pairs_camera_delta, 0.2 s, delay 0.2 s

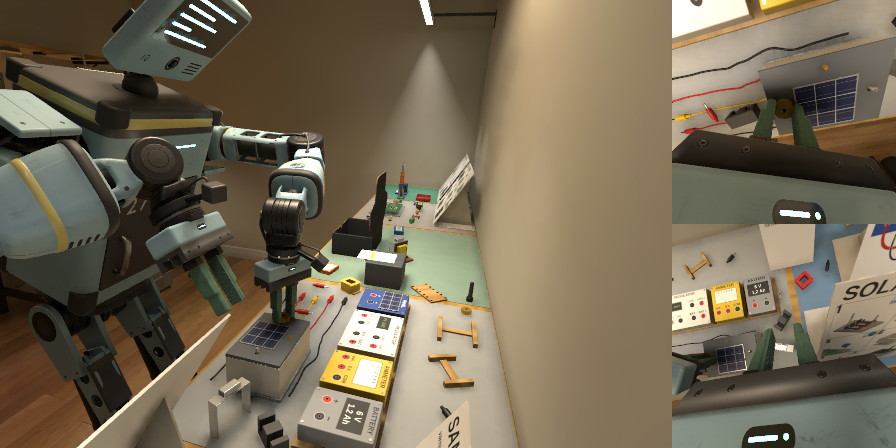R -152 107 535, 49 87 6, -27 21 -94, 27. L -108 185 790, -4 96 28, -68 18 -72, 24. Base. Camera 505, 5 -96 -29

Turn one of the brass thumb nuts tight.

R: position x=+0 y=+0 z=+0 | L: position x=+0 y=+4 z=+1 rotation rx=-2.4 ry=+50.4 rz=+14.4 grip=-24 | base forward=+0 left=+0 turn_left=+0.0
